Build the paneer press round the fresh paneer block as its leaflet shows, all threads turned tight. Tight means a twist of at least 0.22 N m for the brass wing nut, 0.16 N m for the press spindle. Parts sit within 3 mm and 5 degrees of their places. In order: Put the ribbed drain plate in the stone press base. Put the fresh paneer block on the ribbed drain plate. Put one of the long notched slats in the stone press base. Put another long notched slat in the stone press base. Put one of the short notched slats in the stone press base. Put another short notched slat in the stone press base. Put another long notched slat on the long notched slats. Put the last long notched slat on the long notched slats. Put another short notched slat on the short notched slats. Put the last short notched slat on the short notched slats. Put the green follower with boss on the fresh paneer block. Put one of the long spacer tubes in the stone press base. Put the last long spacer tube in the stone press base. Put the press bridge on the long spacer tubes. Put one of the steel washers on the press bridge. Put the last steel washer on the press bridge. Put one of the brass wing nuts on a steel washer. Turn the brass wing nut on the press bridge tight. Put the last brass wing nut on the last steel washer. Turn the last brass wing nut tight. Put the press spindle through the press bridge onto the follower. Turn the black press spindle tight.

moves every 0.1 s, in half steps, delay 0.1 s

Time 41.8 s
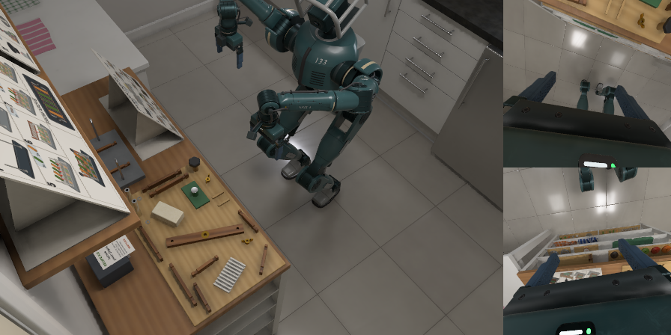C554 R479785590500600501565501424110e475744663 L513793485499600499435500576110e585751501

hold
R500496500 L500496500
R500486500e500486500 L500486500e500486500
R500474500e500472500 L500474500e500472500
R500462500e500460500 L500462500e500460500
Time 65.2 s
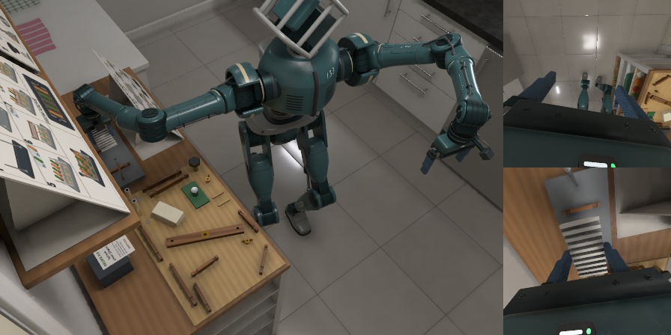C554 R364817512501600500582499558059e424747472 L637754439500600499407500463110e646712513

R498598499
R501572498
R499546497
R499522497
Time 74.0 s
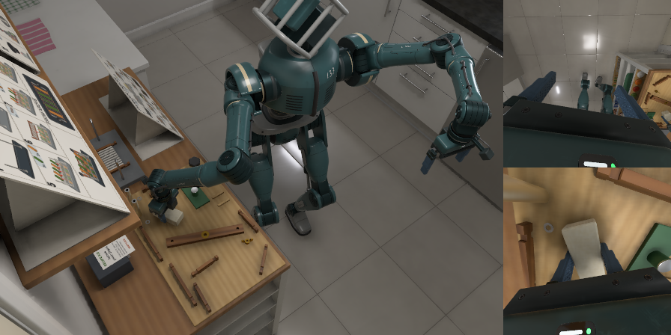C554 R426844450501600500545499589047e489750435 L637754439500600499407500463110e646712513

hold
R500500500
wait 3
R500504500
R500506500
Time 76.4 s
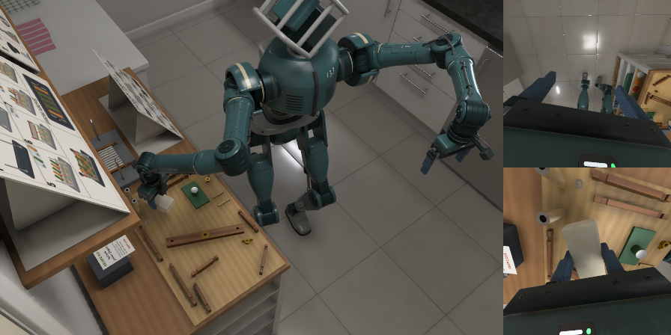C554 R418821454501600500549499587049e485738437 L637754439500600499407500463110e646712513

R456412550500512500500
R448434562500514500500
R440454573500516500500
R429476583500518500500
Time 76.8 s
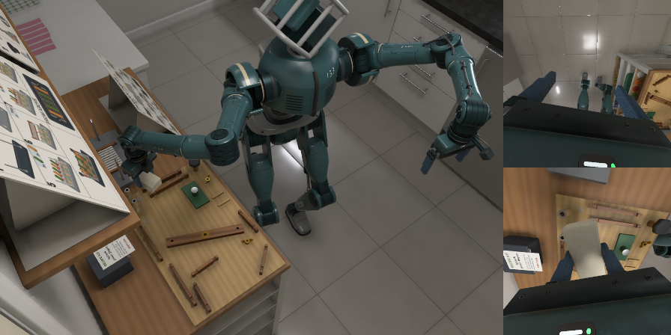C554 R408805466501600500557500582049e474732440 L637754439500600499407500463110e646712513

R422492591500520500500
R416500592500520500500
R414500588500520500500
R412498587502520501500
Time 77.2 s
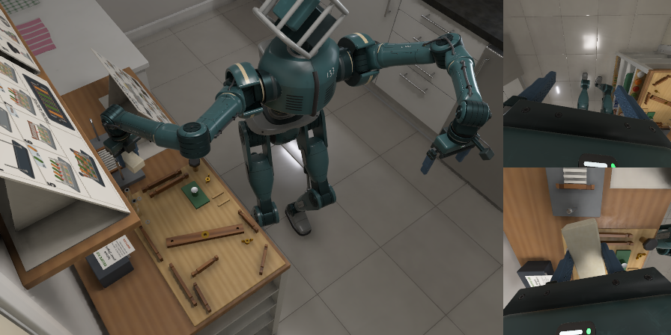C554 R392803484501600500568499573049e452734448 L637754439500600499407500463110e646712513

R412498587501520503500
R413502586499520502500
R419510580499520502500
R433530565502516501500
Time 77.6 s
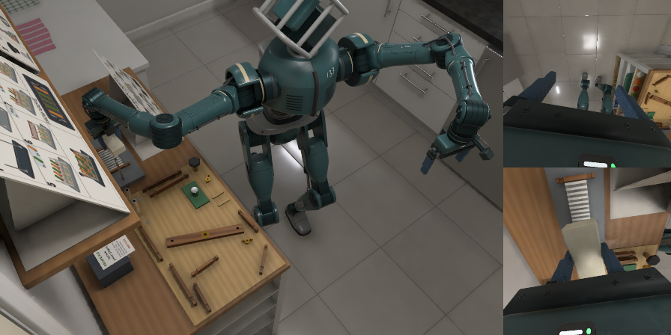C554 R374803502502600500578499563049e433740462 L637754439500600499407500463110e646712513

R451554547501512503500
R470582526499506502500
R486600512499504502500
R495602501
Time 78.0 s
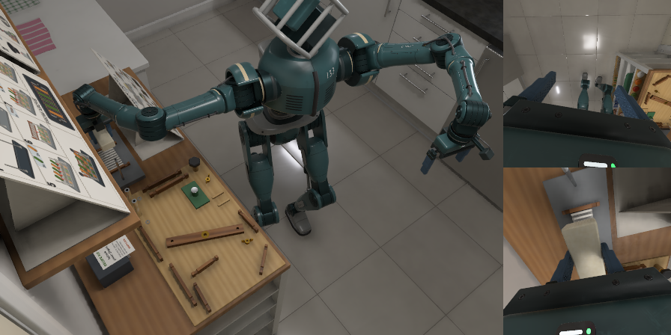C554 R365817511502600500582499557049e425746472 L637754439500600499407500463110e646712513

R499590497
R500566496
R501542498
R500518500
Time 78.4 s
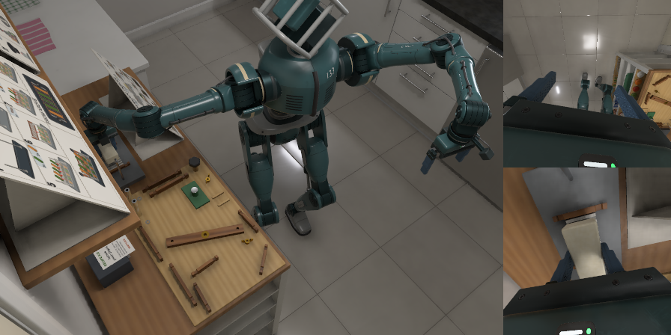C554 R364834511501600500583499556049e422749475 L637754439500600499407500463110e646712513

R500504500
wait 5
R500500500
R500502500
R500506500
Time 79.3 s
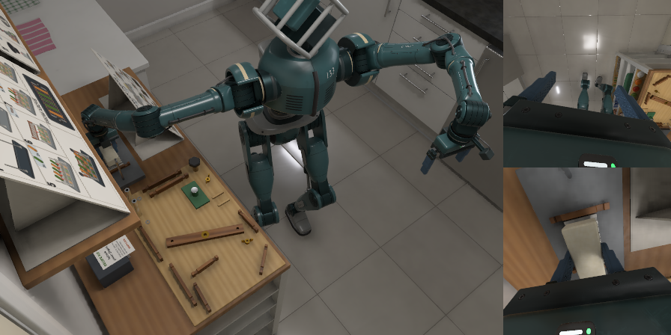C554 R364835511501600500583499556049e422749476 L637754439500600499407500463110e646712513

R500510500
R500512500
R500510500
R500508500
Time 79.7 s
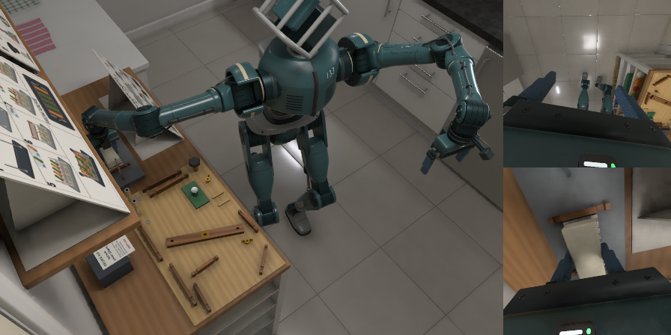C554 R364838511501600500583499556049e422749476 L637754439500600499407500463110e646712513

hold
R500502500
hold
hold
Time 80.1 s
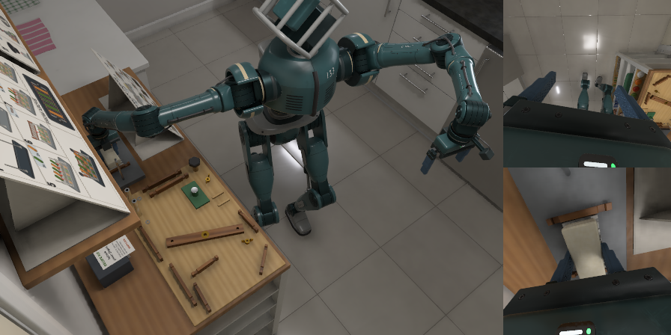C554 R364839511501600500583499556049e421750477 L637754439500600499407500463110e646712513

R500500500502500501515
hold
hold
hold
hold
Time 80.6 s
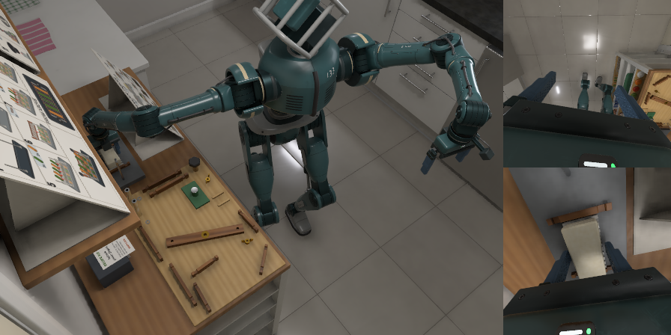C554 R364839511500600501583499556064e422749476 L637754439500600499407500463110e646712513

hold
R501490498
R501478498
R500460500
R500446500500498500500
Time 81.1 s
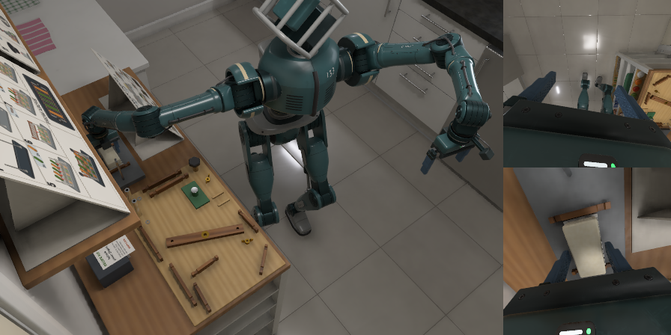C554 R364834511500600501583499556064e423748475 L637754439500600499407500463110e646712513

R505430491498492499500
R513422482498484499460
R523422462498470499500
R534426443499456497500
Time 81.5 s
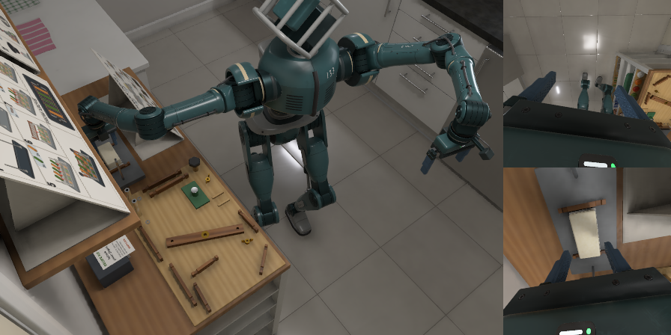C554 R367819507501600499576500566054e427743468 L637754439500600499407500463110e646712513

R547430426498442496500
R556432415498432496500
R559434410499426495500
R560436408499424495500
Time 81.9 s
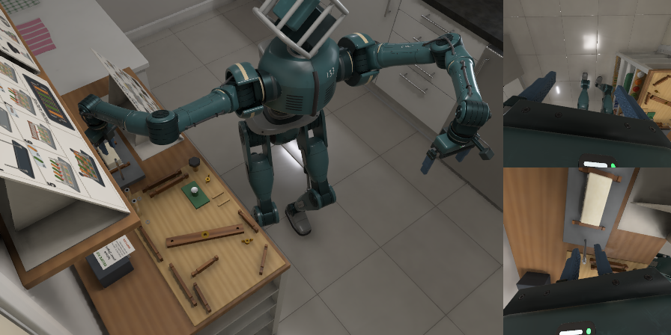C554 R378805490503600499538500592024e441734456 L637754439500600499407500463110e646712513

R561446406499424495500
R563458403500422496500
R565476399501418494500
R566488398501416494500e581486467
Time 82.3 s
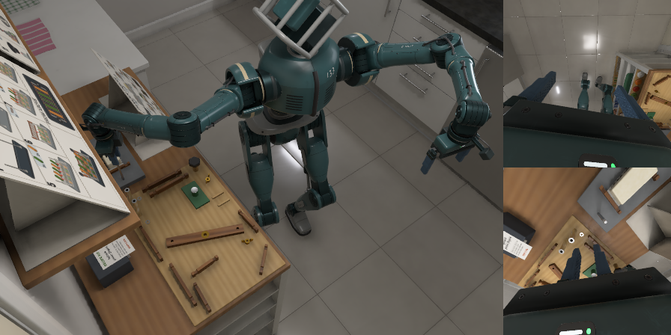C554 R391796470506600502482499598024e458726448 L637754439500600499407500463110e646712513

R566496395501416494500
R566498395503414495500
R566500395503414495500
R566504398502416497500
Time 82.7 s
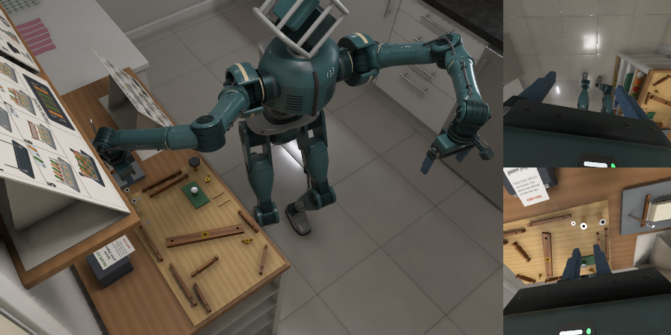C554 R405795449507599508428500569024e475725443 L637754439500600499407500463110e646712513

R562518402502420497500
R558534407504424498500
R552556414504430498500
R549572419503434499500
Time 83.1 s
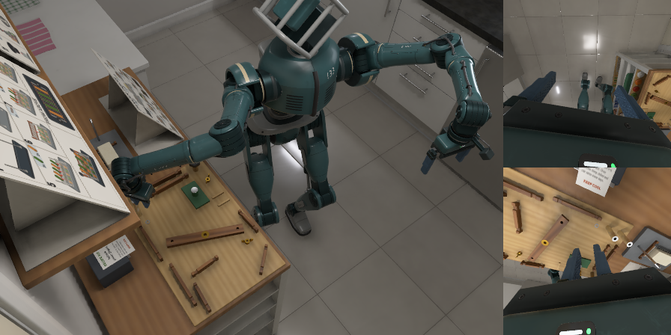C554 R417802429503599514402500521024e486728440 L637754439500600499407500463110e646712513

R546584423503438499500
R545588425503440499500
R544590426502442501500
R543590428502442501500
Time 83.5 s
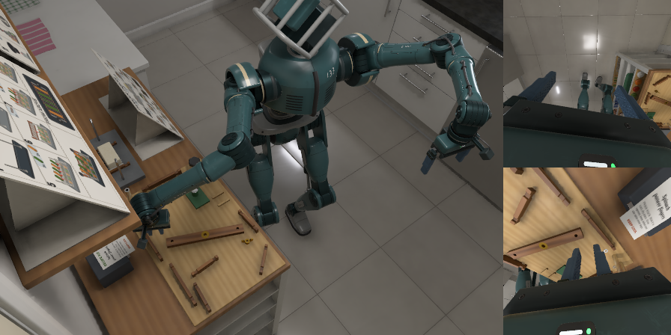C554 R427820414497599516403501477024e491738437 L637754439500600499407500463110e646712513

R539582432502446501500
R532570442502454501500
R525550459500468500500
R515530474500480500500
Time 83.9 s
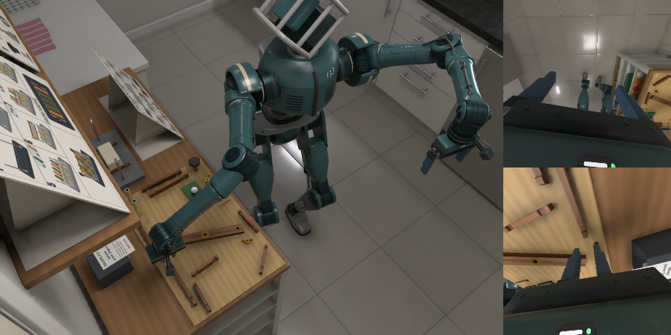C554 R434835402491598516416501446024e493749435 L637754439500600499407500463110e646712513

R508514486
hold
hold
hold
hold
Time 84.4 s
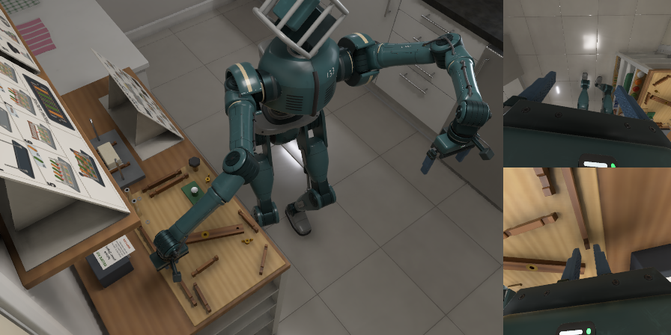C554 R435837400490598516418501443024e493751435 L637754439500600499407500463110e646712513

R500506500
R500514500
R500526500
R501534498
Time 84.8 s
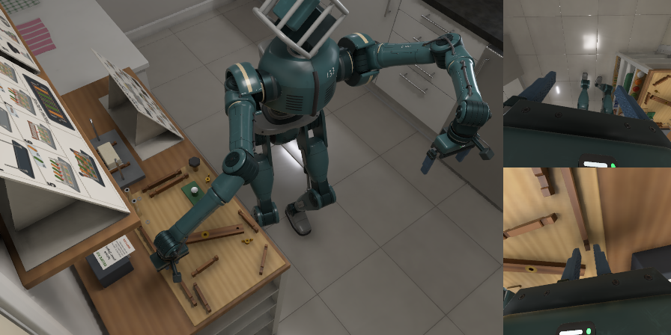C554 R435839400490598516418501443024e492752435 L637754439500600499407500463110e646712513

R501528498
R498516499
R500506500
hold
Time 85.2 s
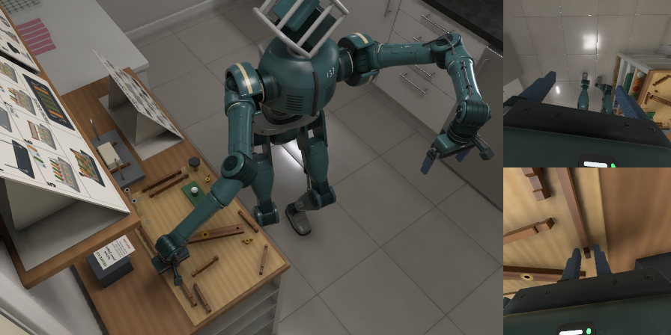C554 R435844400490598516418501443024e491755435 L637754439500600499407500463110e646712513

R500500500
R500500500500500500476
hold
hold
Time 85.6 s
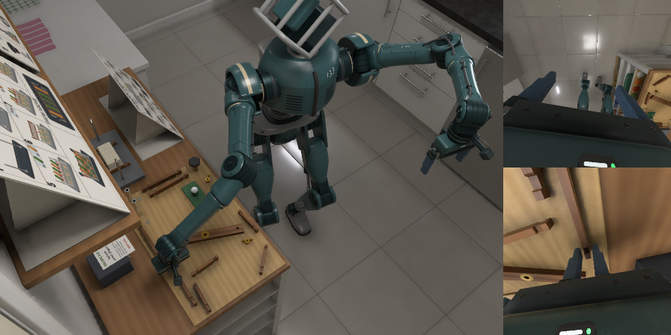C554 R435844400490598516418501443011e491755435 L637754439500600499407500463110e646712513

hold
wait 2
R500494500
R497486501
R490472508
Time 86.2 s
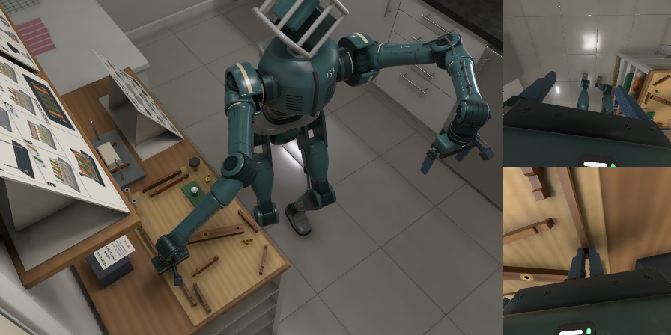C554 R435843400490598516418501443009e491755435 L637754439500600499407500463110e646712513

R479456520
R462438533
R448426543
R434424556
